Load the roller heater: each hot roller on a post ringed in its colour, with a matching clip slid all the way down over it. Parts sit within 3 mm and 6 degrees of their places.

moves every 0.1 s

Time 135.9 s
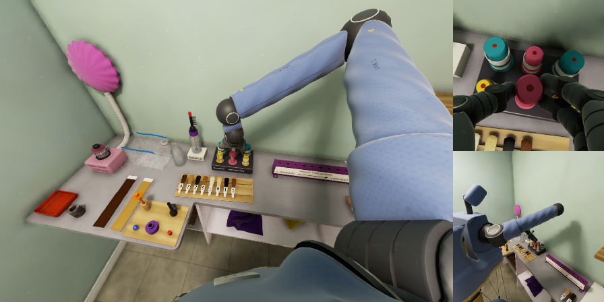C544 R510642403502583556600499497027t500474676i515524678m485523678e596515381 E481544

hold
hold
hold
R500503499499500499500
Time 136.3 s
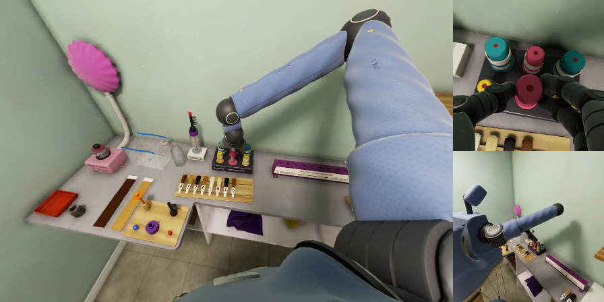C544 R510642404502583556600499498027t500474676i515524678m485523678e596515381 E481544

R500509499
R500511499499500499500
R500510498
R499511498
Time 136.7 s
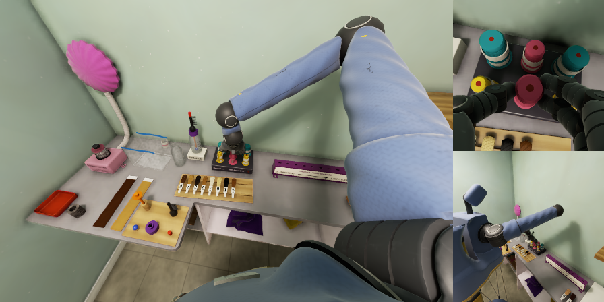C544 R510648404503584554600498498027t500474676i515524678m485523678e595519382 E481544

R499514498
R499517498
R499519498
R499516498e499514503
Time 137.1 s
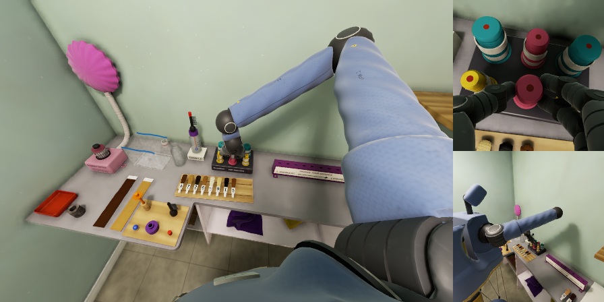C544 R510656404504584554600497497027t500474676i515524678m485523678e593524384 E481544

R500511498e502509501
R499505498
hold
hold
hold
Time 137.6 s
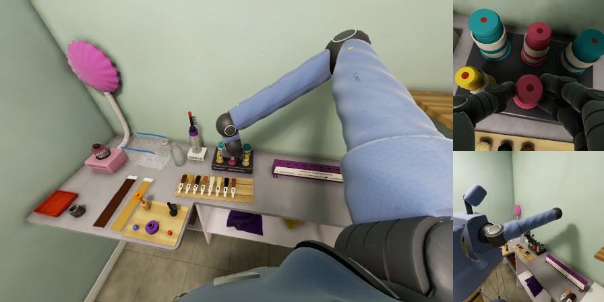C544 R510658404503584554600498498027t500474676i515524678m485523678e592526385 E481544

hold
Rt500505499i500495499m500496499
R500498499t500499500i500499500m500499500
Rt500498500i500502500m500502500
Rt500498500i500503500m500503500
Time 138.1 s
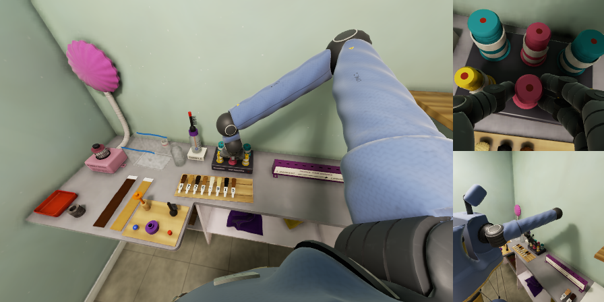C544 R510658404503584554600498498030t500472676i515525678m485524678e593526385 E481544

R499498498t500497500i500504500m500504500
R498496498t500492500i500509500m500509500
R499488498t500484500i500516500m500517500
R498479499t500486500i500516500m500517500
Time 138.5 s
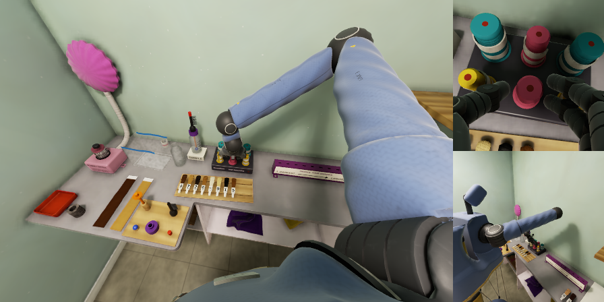C544 R510655403503584554600498498053t500461676i515537678m485536678e593525384 E481544

R491467498
R481460498499499500500t500496500e493472495
R466463497e476469499
R454470497498499500500e456462499
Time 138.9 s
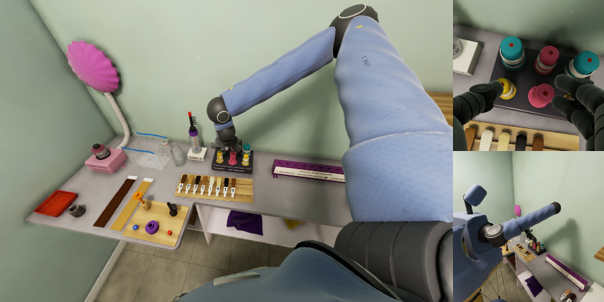C544 R499640403502585553600498499067t500455676i515544678m485544678e587513383 E481544

R448479497497499499500e450470501
R445483498497499500500e454484502
R446488497497499500500e457494503
R446490498498499501500e458497502
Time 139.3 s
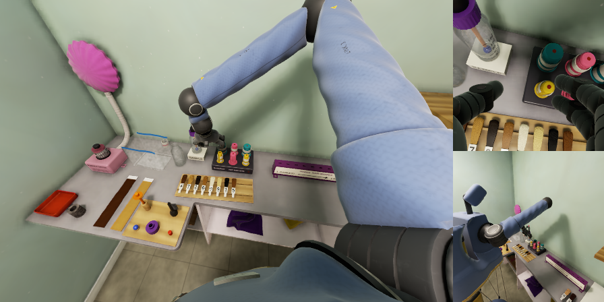C544 R477634402502587550600497500067t500454676i515544678m485544678e565503383 E481544

R446491499498498501500e461501502
R445490502497498501500e462502501
R445490506497498500500e463502500
R446491509497498500500e464504499
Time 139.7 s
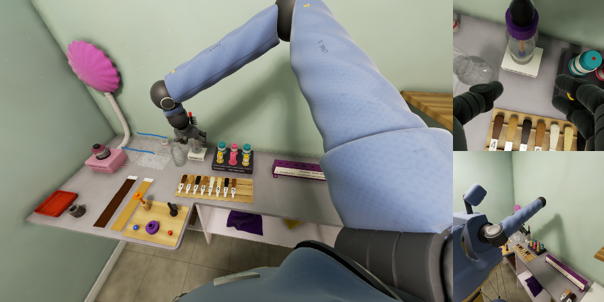C544 R453631404501589546600497503067t500454676i515544678m485544678e546502383 E481544

R447491513497498501500e467506499
R448490517497498501500
R451489521497498501500
R452490525497499501500
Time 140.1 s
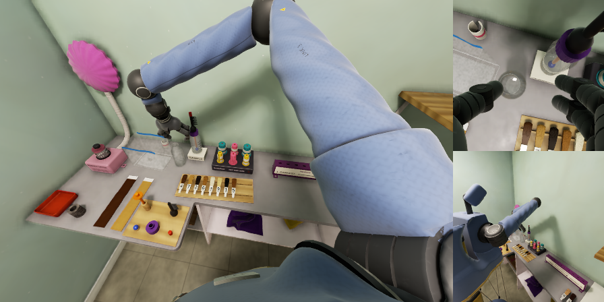C544 R434628411500591541600498505067t500454676i515544678m485544678e531504382 E481544

R455490529497499501500
R456491533498498501500
R460491537498498501500
R463492539498498500500e464512493
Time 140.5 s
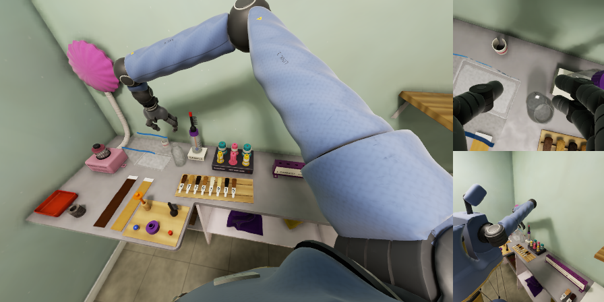C544 R413624427498593536600499508067t500454676i515544678m485544678e517508380 E481544

R465496540498498500500e461516492
R464501541498498501500e457522491
R466512540498498501500
R469522536499498500500
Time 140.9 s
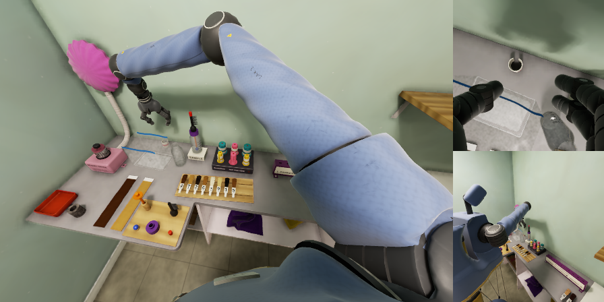C544 R398627445498595531599499511067t500454676i515544678m485544678e499516376 E481544

R473534530499499500500e455549488
R479542524499499501500e459555489
R487549517499499501500
R492551511500499500500
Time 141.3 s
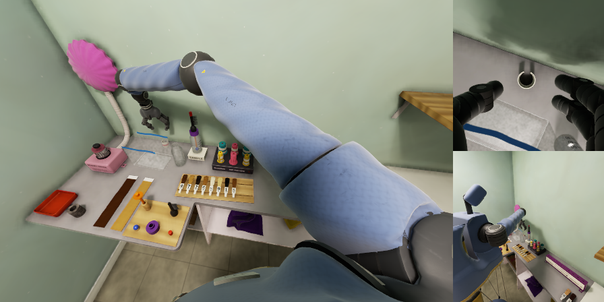C544 R390646454497596527599500512067t500454676i515544678m485544678e482536370 E481544

R495551506500499500500
R498546503
R500535500
R501523498
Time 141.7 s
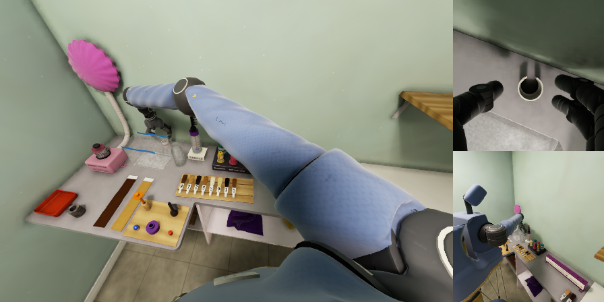C544 R388664456497596526599500513067t500454676i515544678m485544678e475552366 E481544

R502510498
R502503498
hold
hold
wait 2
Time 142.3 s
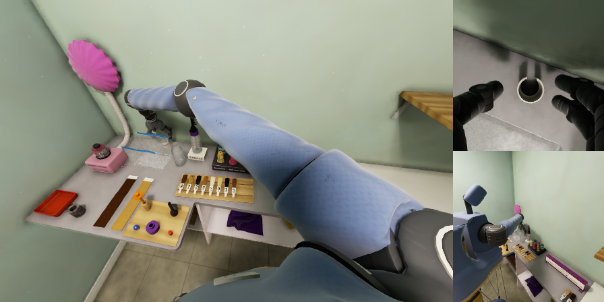C544 R388666456497596527599500513067t500454676i515544678m485544678e475554366 E481544

R502499497
hold
R502499497
hold
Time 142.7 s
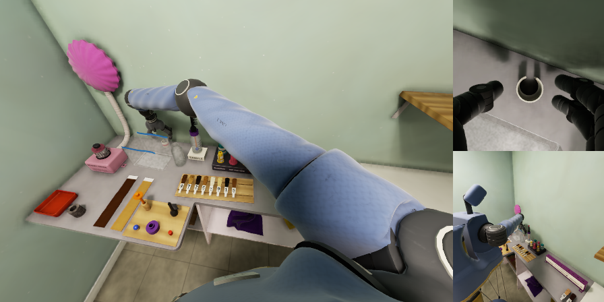C544 R388666456497596527599500513067t500454676i515544678m485544678e476554367 E481544

hold
R502505497501500500500t500502500i500498500m500498500
R502512496502500500500t500505500i500495500m500495500
R502517497
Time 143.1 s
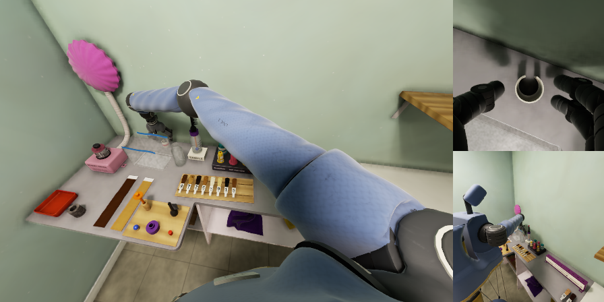C544 R389670455497596528599500513062t500457676i515542678m485542678e477555368 E481544

R501517499t500505500i500495500m500495500
R500513498t500505500i500495500m500495500
R500509497t500501500i500499500m500499500
R501503498t500503499i500497499m500497499
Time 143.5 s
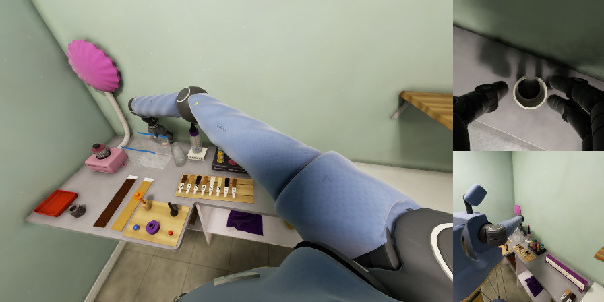C544 R389676456497596528599500513054t500461676i515538678m485538678e476559367 E481544

Rt500502500i500497500m500497500
Rt500504500i500496500m500497500
Rt500507499i500494499m500495499
Rt500501500i500498500m500499500
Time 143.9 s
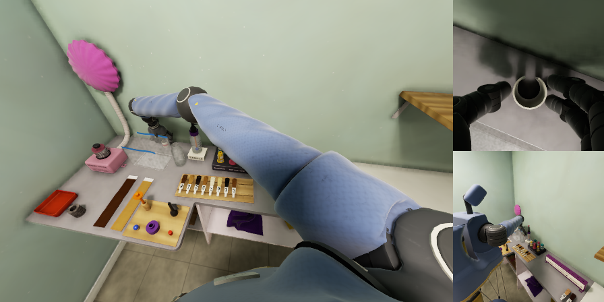C544 R389676456496596529599500513044t500467676i515533678m485533677e476560367 E481544

Rt500502500i500497500m500498500
Rt500503501i500496501m500497501
hold
Rt500504500i500495500m500496500
Rt500505500i500494500m500495500
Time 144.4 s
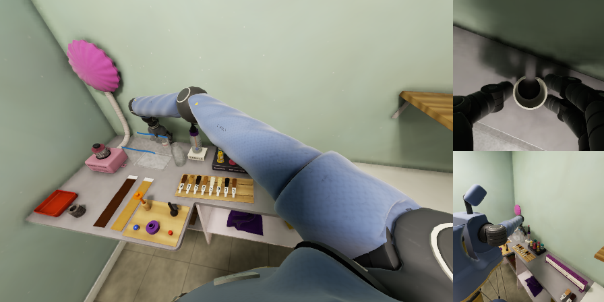C544 R389676456497596529599500513039t500469677i515529679m485531678e476560367 E481544

Rt500499500i500499500m500495500
Rt500506498i500495498m500496499
Rt500513495i500490496m500491497
Rt500521493i500485495m500487496
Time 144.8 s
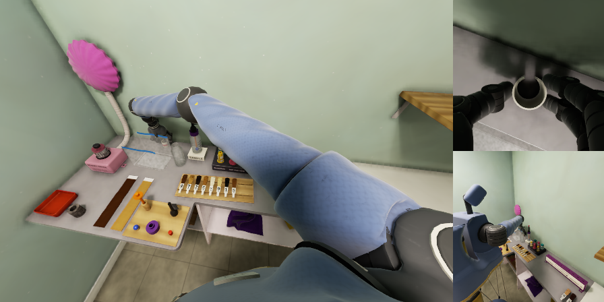C544 R389676456497596529599500513035t500470676i515527678m485528678e476560367 E481544

Rm500487496
Rm500486496
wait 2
R501489498
R501478498501499500500
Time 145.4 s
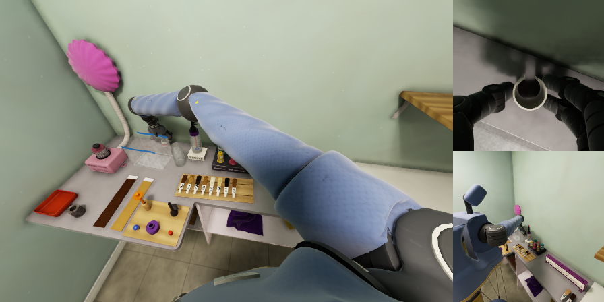C544 R389673456496596529599500513034t500471676i515527678m485528678e476558367 E481544

R502464497500498500500
R504455495500497500500
R505448494500497500500
R507447492499496500500
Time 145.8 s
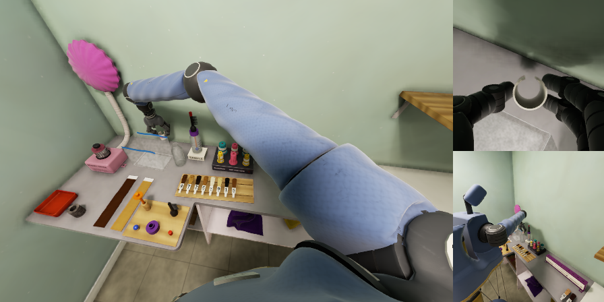C544 R390656454495595530599500517034t500471676i515527678m485528678e483543372 E481544

R510448487499495500500
R514451484499495500500
R519455478499495499500
R523460473499495499500
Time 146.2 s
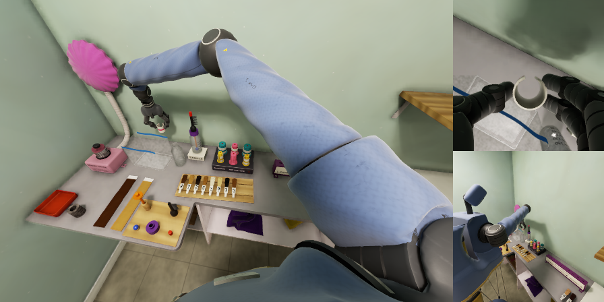C544 R397634446493595529597500525034t500471676i515527678m485528678e497524376 E481544

R526467468498494500500
R529475465498494500500
R532484462499494499500
R533490460499493499500
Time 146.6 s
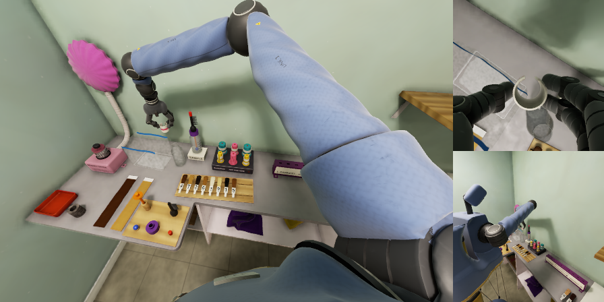C544 R410624431490595528594500534034t500471676i515527678m485528678e517511381 E481544

R535495460498493499500
R537497461498493499500
R539499463498493499500
R541499466498494499500
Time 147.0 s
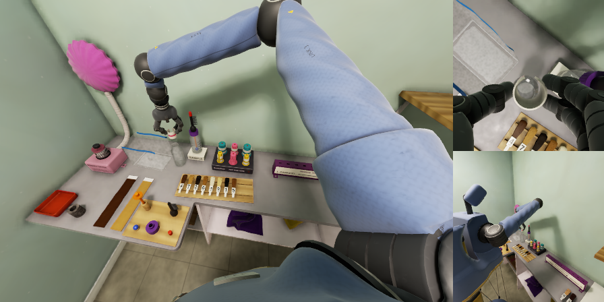C544 R424623417488596526591500543034t500471676i515527678m485528678e537506383 E481544

R543498470499494499500
R545499473499493499500e547495501
R548499477498493499500e549495499
R549498481498493499500
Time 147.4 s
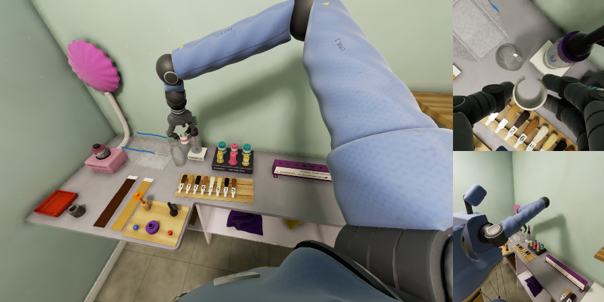C544 R446622405486596525585499552034t500471676i515527678m485528678e557502383 E481544

R551498486498494499500
R552499490499494499500
R553499494499494499500
R552499497499494499500e556504490
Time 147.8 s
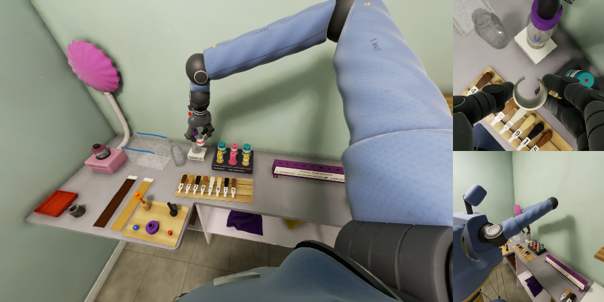C544 R466622402484596523581499559034t500471676i515527678m485528678e581503381 E481544

R552499500499494499500e556504487
R551499501499494499500e556507485
R551503501499495499500e556511484
R551507501500495499500
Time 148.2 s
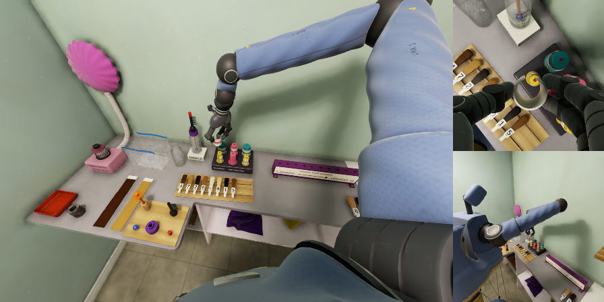C544 R488623403482596521575500566034t500471676i515527678m485528678e605505374 E481544

R549514502500495499500
R545521501500496499500
R534529500499497499500e532521490
R522533499499497499500
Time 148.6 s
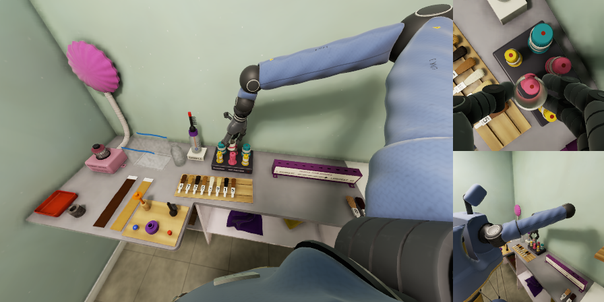C544 R507632404481596519571500571034t500471676i515527678m485528678e622513369 E481544

R509527500
R502518499
R500509498501500500500
hold
